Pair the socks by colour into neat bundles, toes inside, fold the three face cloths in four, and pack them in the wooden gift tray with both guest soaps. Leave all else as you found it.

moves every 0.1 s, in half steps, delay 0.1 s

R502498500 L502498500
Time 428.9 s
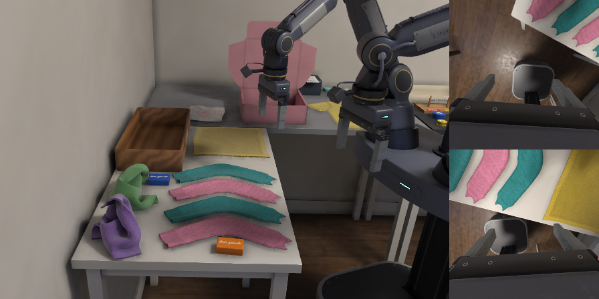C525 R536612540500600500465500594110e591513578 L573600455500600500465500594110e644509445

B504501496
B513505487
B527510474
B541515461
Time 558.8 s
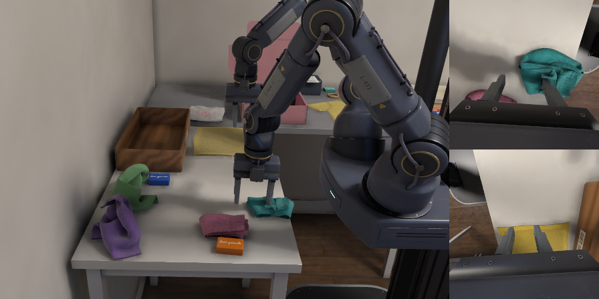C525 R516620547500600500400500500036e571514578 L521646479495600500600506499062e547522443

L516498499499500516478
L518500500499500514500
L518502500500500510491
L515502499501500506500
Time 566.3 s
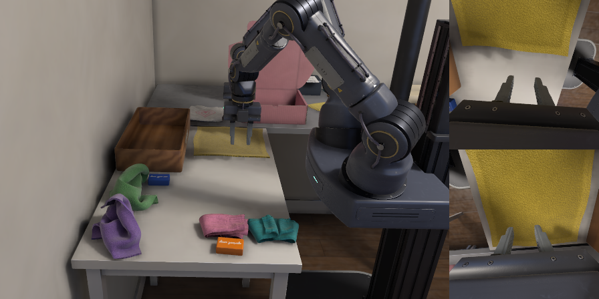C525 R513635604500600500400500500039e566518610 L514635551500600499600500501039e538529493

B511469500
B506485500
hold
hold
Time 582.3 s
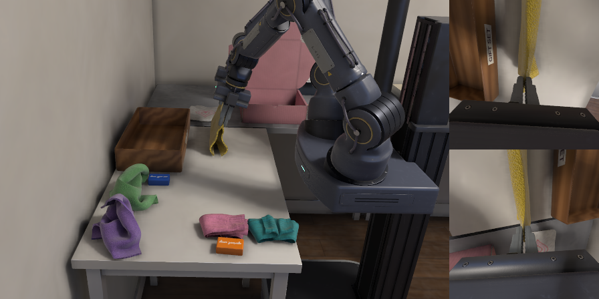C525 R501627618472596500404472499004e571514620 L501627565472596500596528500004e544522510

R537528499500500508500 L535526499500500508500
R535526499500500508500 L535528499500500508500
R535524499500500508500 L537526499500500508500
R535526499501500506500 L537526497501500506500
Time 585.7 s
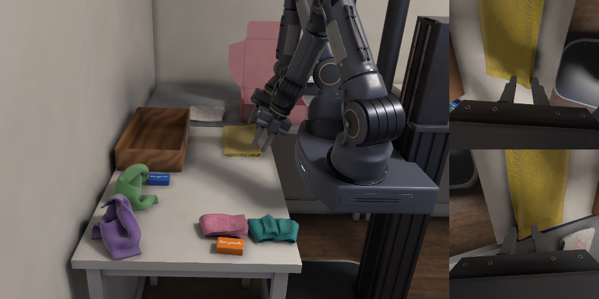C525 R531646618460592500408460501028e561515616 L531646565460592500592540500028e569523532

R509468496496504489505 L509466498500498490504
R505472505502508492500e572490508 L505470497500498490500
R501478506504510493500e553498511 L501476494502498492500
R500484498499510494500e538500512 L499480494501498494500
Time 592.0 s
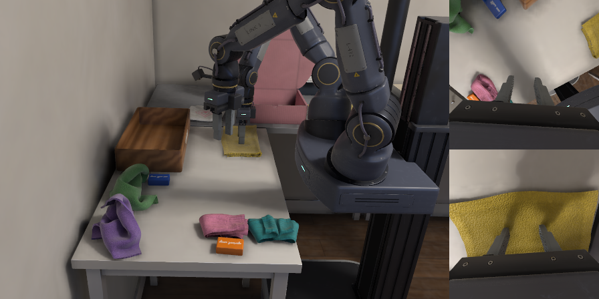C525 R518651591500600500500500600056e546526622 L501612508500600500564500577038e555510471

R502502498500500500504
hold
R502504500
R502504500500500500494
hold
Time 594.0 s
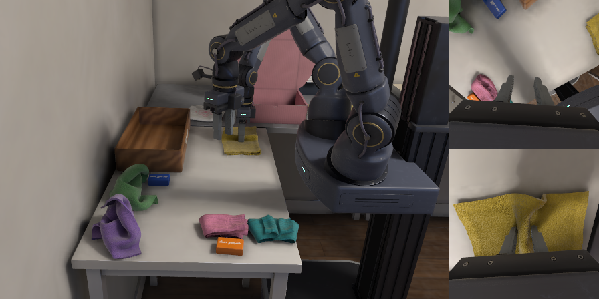C525 R518651591500600500500500600026e546526622 L501612508500600500564500577038e555510471

hold
R502504498500500500494
hold
hold
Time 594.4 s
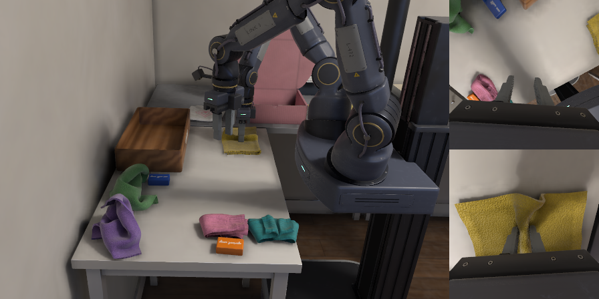C525 R518651591500600500500500600020e546526622 L501612508500600500564500577038e555510471

hold
R502502500500500498490
R502502500500500498490
R502504500500500500493
R502504500500500500493
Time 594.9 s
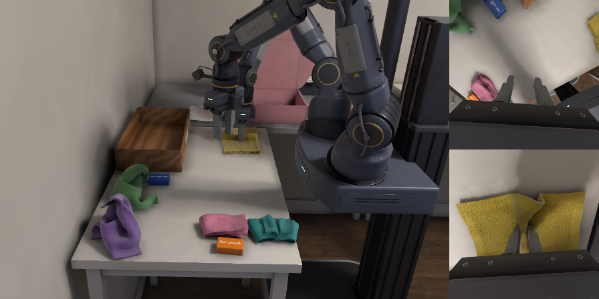C525 R518650591500600500500500600014e546526622 L501612508500600500564500577038e555510471

R502504500500500500494
R502504500500500500494
R502504500500500500495
R502504500500500500495
R502504498500500500495
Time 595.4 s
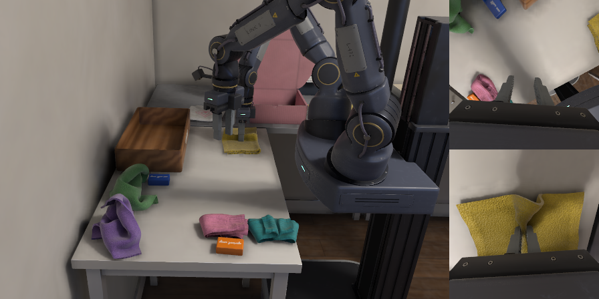C525 R518651591500600500500500600010e546526622 L501612508500600500564500577038e555510471

hold
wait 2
R502498500
R502490500
R502478498500498500500
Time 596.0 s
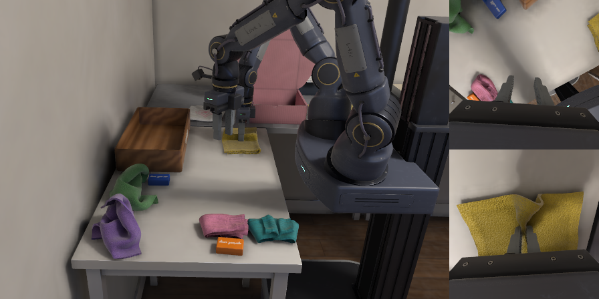C525 R518650591500600500500500600009e546526622 L501612508500600500564500577038e555510471

R502466498
R502456500500496502500
R500448500500494502500
R498446500500492500500
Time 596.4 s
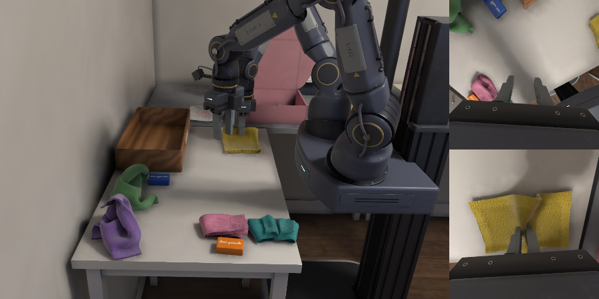C525 R518643591500600500498500600009e552522622 L501612508500600500564500577038e555510470

R496446499500488500500
R493448503500482500500
R491448506500478500500
R486452507500472500500
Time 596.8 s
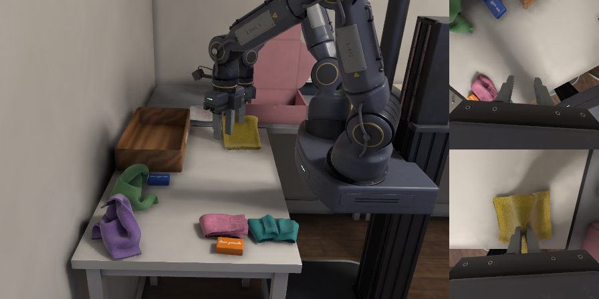C525 R516632592499600500489500599009e562517621 L501612508500600500564500577038e555510471

R484456509500468500500
R480466510500464500500
R480476510500462500500
R479482512502462500500
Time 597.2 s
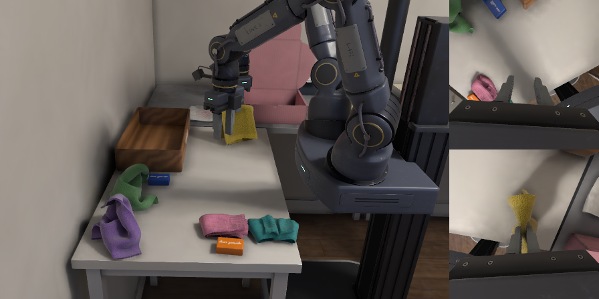C525 R512624594500600500466500594009e567515620 L501612508500600500564500577038e555510471

R479486512502464500500
R479488512500464500500
R479490512500462500500
R479490512500462502500
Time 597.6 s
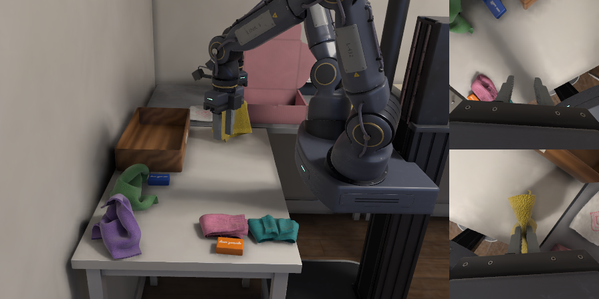C525 R508621596500600500443500582009e566516622 L501612508500600500564500577038e555510471

R479492514500462502500e491514516
R479494514500464500500
R479496512502464500500
R479496512502464500500
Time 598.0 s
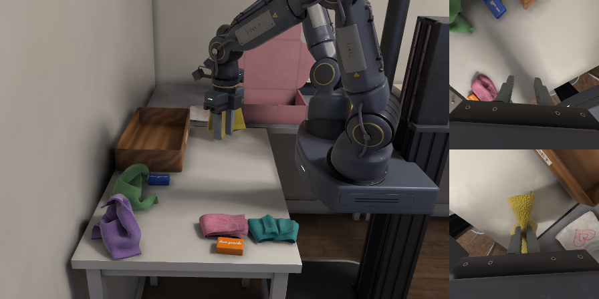C525 R503620599500600500423500564008e564518625 L501612508500600500564500577038e555510471

R481496513502464500500
R481498513502464502500
R482498511501464504500
R482498511501464506500
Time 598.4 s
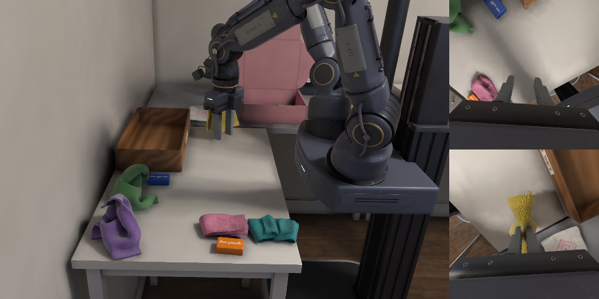C525 R499619602499600500409499542008e562520627 L501612508500600500564500577038e555510471

R482498511503464507500
R482500511502464509500
R482500511502466511500
R486502509502470509500
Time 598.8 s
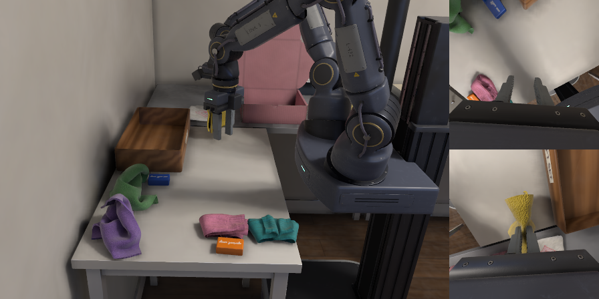C525 R494620604494600501402494518008e561522628 L501612508500600500564500577038e555510471

R488502508503472507500
R491500502501480506500
R496498501499488504500
R500498500500494502500
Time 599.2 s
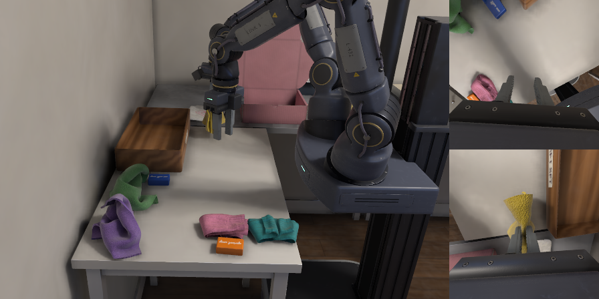C525 R492620606490599500401490501008e562523630 L501612508500600500564500577038e555510471

hold
hold
hold
hold
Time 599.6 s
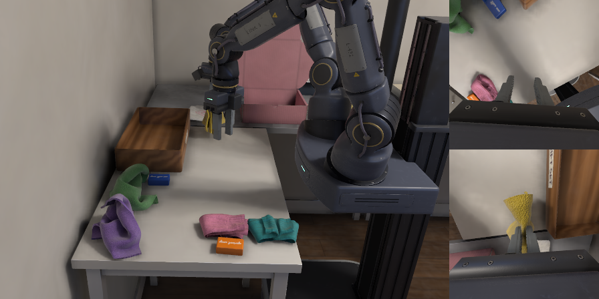C525 R492620606489599500401489499008e562523630 L501612508500600500564500577038e555510471

hold
hold
hold
hold
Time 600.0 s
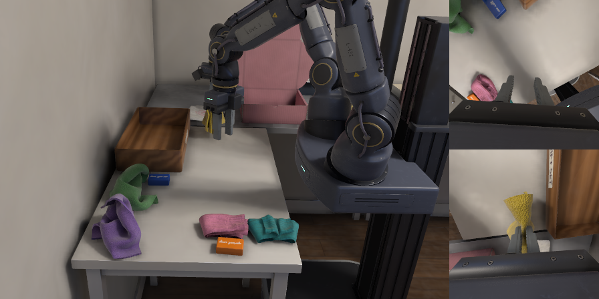C525 R492620606489599500401489500008e562523630 L501612508500600500564500577038e555510471

R502498500501498504500
R502500498500498508500
R502500498499500516500
R502500498500500522500
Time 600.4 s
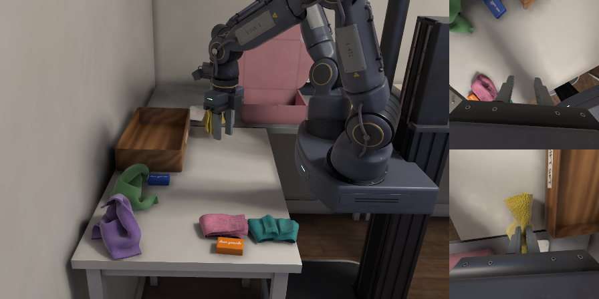C525 R492620606486599500401486499008e563522630 L501612508500600500564500577038e555510471

R504500501500500529500
R504502499502500531500
R504502501500500533500
R502500500500500533500
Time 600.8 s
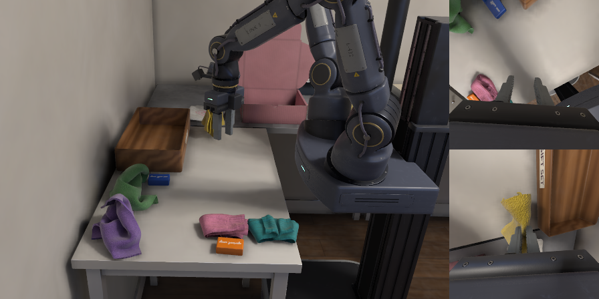C525 R492621606467594500406467499008e569518627 L501612508500600500564500577038e555510471

R502500500502500533500
R502498498502500533500
R504498499500500529500
R505498497498500520500
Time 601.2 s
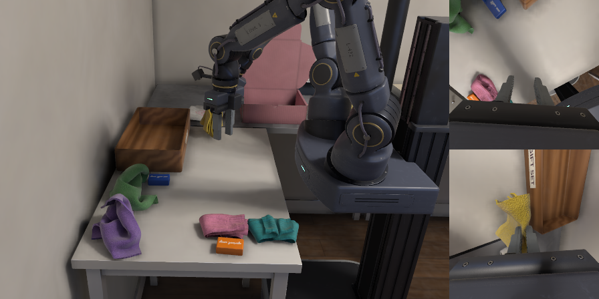C525 R492621606446584501416446499008e574514622 L501612508500600500564500577038e555510471

R504500499499500514500
R504498499501500516500
R502496498500500520500
R500494498499500524500e518536561
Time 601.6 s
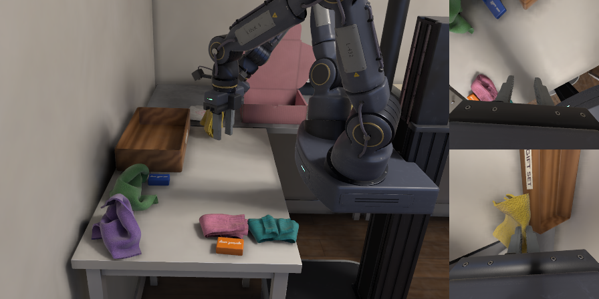C525 R493622606437578500422437499008e575514623 L501612508500600500564500577038e555510471

R500496498500500522500
R500494500499500516500e513534547
R500496498500500508500
R500498498501500504500
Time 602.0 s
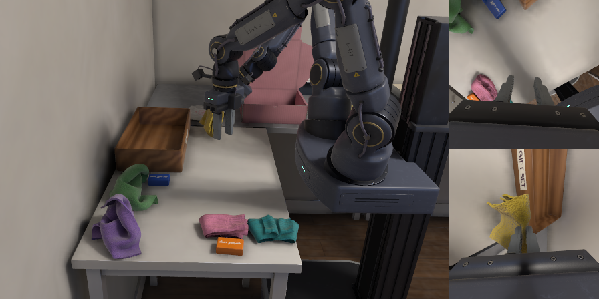C525 R493621606428570500430428500008e578521633 L501612508500600500564500577038e555510471

R500498498
hold
hold
hold
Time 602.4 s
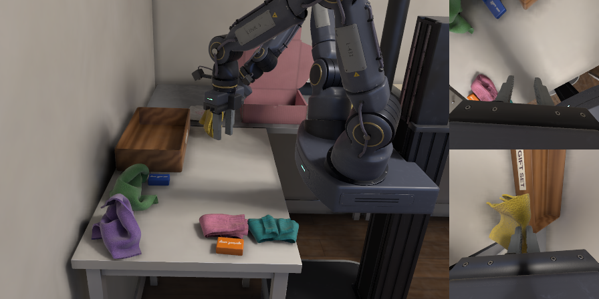C525 R493621606428569500431428499008e578522634 L501612508500600500564500577038e555510471

hold
R502496498502502500500
R502496498504502499500
R501494496511504498500
R501494496517506497500
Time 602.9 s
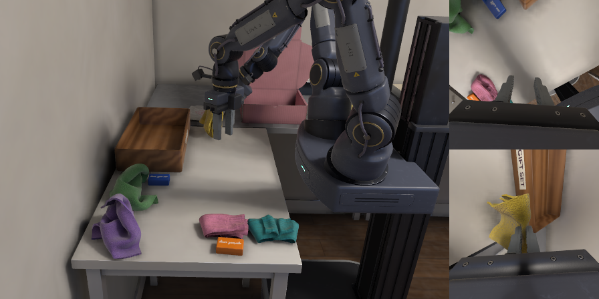C525 R493621606428570501430428499008e578521633 L501612508500600500564500577038e555510471

R503494495520508494500
R505494495522510492500
R505494495524510493500
R509498496522510490500
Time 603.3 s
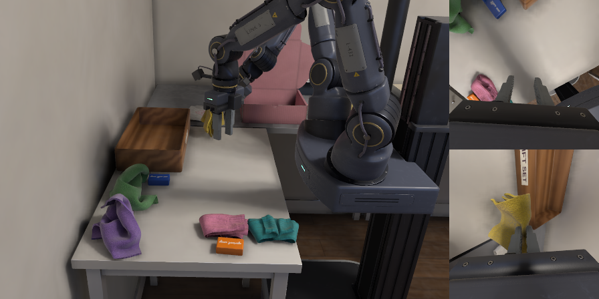C525 R493620605432572514427432494008e573518629 L501612508500600500564501577038e555510471

R517504497516508489500
R527510499508504489500
R533514500504502491500
R533516500502502492500
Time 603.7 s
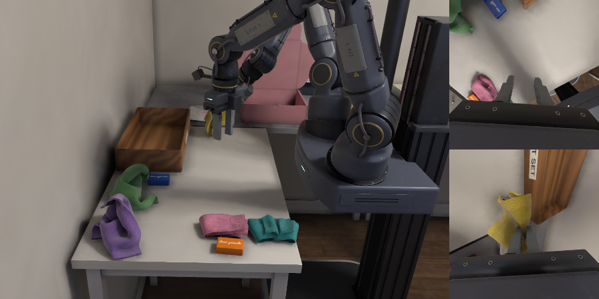C525 R497621605438574527422438491008e567519627 L500612508500600500564500577038e555510471

R531516498499500494500
R531516498499500494500
R531518498497500493500
R531518500495500495500
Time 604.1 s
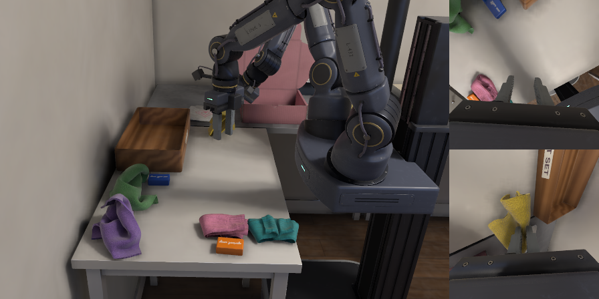C525 R503625605442577527419442491008e567519627 L501612508500600500564500577038e555510471

R530518502495498495500
R531520500495498493500
R527518499495500493500
R524516501493500493500
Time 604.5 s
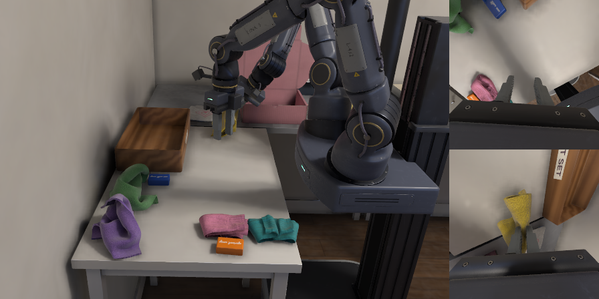C525 R509629605445580524417445492008e569519628 L501612508500600500564500577038e555510471

R518512502
R512506500
R506502499498500498500
R502500498
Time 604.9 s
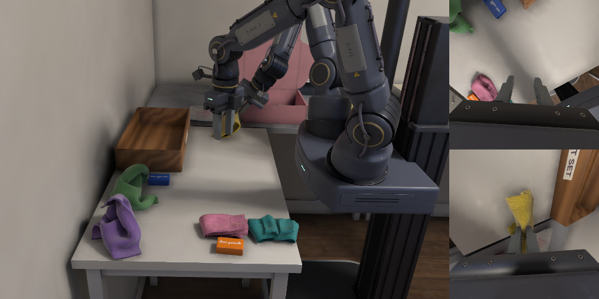C525 R512632605447582522415447494008e569520629 L501612508500600500564500577038e555510471

hold
hold
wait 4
R504500499
R508504500498500500500
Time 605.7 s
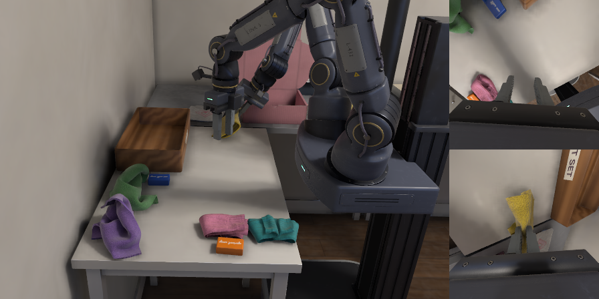C525 R512632605448583521415448494008e570519629 L501612508500600500564500577038e555510471

R514508501495500497500
R520512500493498495500
R527516499491498492500
R529518500491498492500
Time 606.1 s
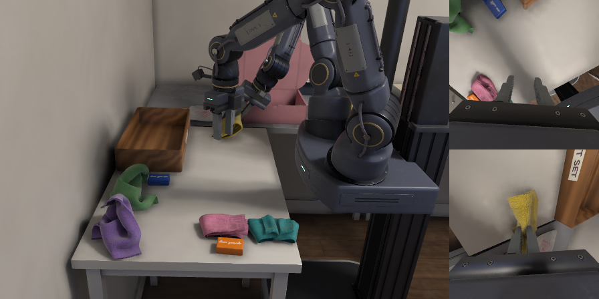C525 R515634606449584517414449495008e571519629 L501612508500600500564500577038e555510471

R529520500491498492500
R531520500489498492500
R531520500489498492500
R530518502489498492500
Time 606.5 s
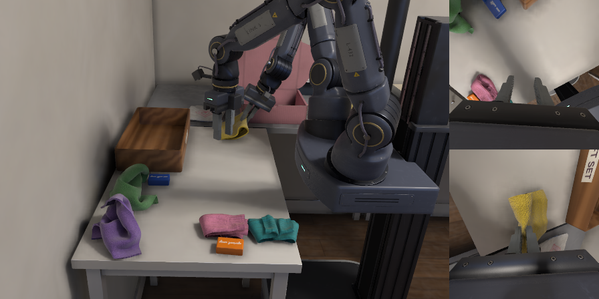C525 R521638606454588511411454497008e573520631 L501612508500600500564500577038e555510471

R528518502491500492500
R530518502491500492500
R531518500492498490500
R531516500490498490500
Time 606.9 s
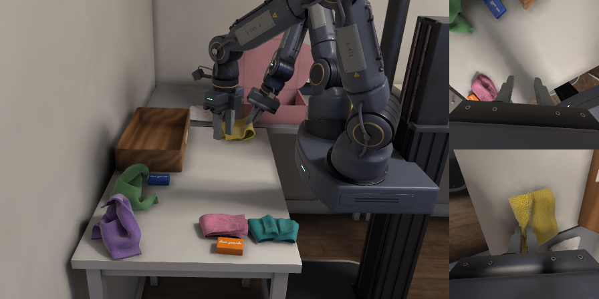C525 R526642606459591504409459499008e575521633 L501612508500600500564500577038e555510471

R529514500491498492500
R526510501491498494500
R520506500
R512504500496500497500
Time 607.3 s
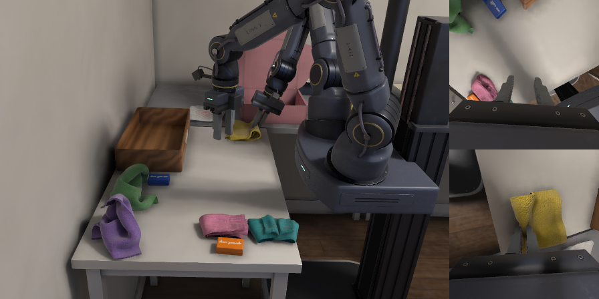C525 R532645607463593498407463500008e578521634 L501612508500600500564500577038e555510471

hold
hold
hold
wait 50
Re509506508
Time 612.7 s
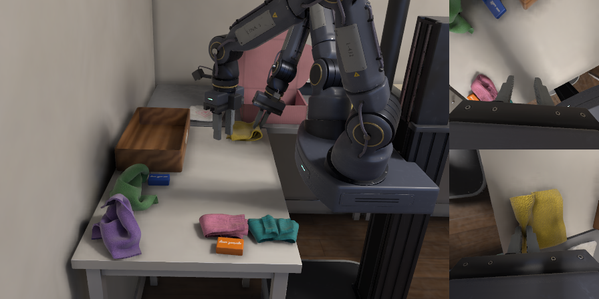C525 R532646607464593497407464500008e578521634 L501612508500600500564500577038e555510471

hold
R504496499500500498500e511504506
R502492498501500496500e505492493
R502488498501500494500e496478471
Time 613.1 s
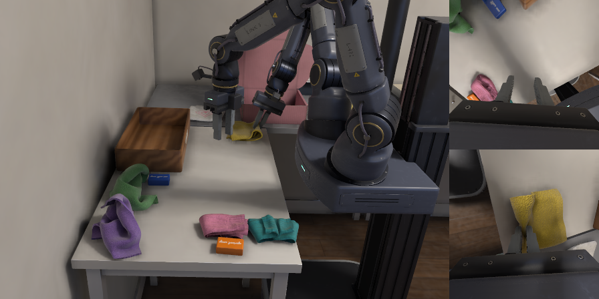C525 R532645607464593497407464500008e580522635 L501612508500600500564500577038e555510471

R500480498502500492500
R500474498502500488500
R498470500504500489500
R500474500502502490500
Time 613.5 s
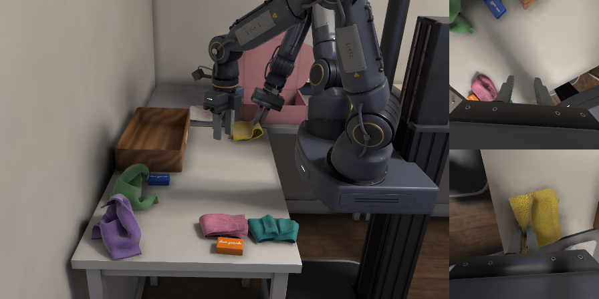C525 R532642607469595498405469500008e579515625 L500612508500600499564501577038e555510471

R502476498500502490500
R502476498500500490500
R503474496500500488500
R507464497502500482500
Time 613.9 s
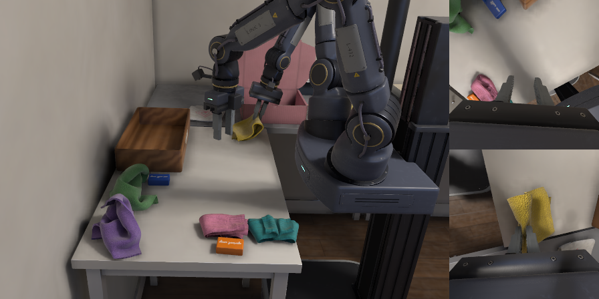C525 R532636607476597500403476500008e582511618 L501612508500600500564500577038e555510471

R511454496502500478500
R515446497501500476500
R519446496499500473500
R525450497498500471500
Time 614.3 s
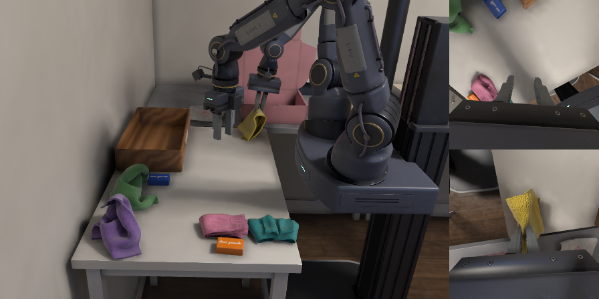C525 R533628607489599501401489500008e588507610 L501612508500600500564500577038e555510471

R531456498498500471500
R541468500498500469500
R547486499500500467500
R555496499500500467500
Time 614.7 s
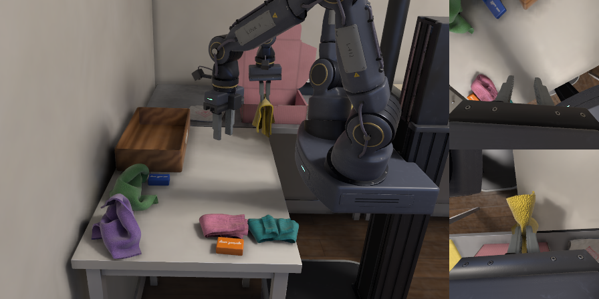C525 R539619606509600500400509500008e591506606 L501612508500600500564500577038e555510471

R561498500500500471500
R564502498499502473500
R561510500501502474500
R549526500501500476500
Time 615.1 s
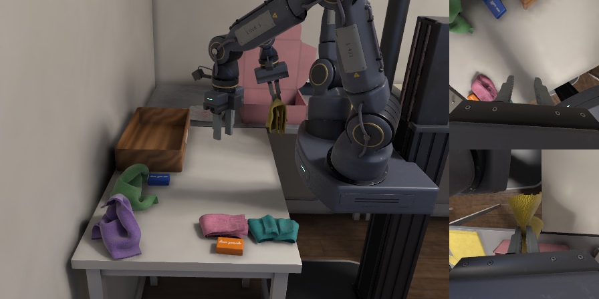C525 R551618606529596500404529500008e589507608 L501612508500600500564500577038e555510471

R535540499500498482500
R521548498500500488500
R513552498500500490500
R504552501500500490500
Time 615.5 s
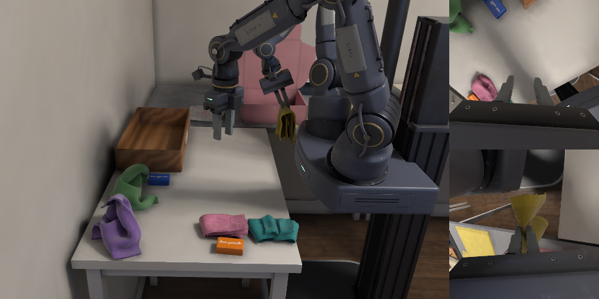C525 R558626606542591500409542500008e581511619 L500612508500600500564500577038e555510471

R496550501500500490500
R488546500502500492500
R486538497501500494500
R488526498501500496500
